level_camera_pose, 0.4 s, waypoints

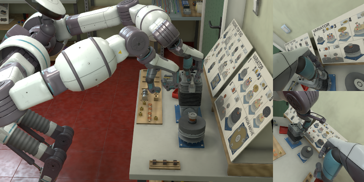R 90 610 1065, 0 100 0, 96 0 29, 8, tips 24 38 133, 26 79 135, 8 54 93. L 232 671 1290, 6 100 0, -89 5 -45, 0, tips 11 -48 154, 34 -65 154, 9 -56 87. Base. Camera 896, -1 49 87, 100 1 0
R523652516500600500596500529008t500500500i500500500m500500500 L558668572506600500411505455000t500500500i500500500m500500500 B500500500

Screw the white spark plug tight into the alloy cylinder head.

R523653516500600500596500529008m501500500 L558668573506600500411505454005t507508499i493490500
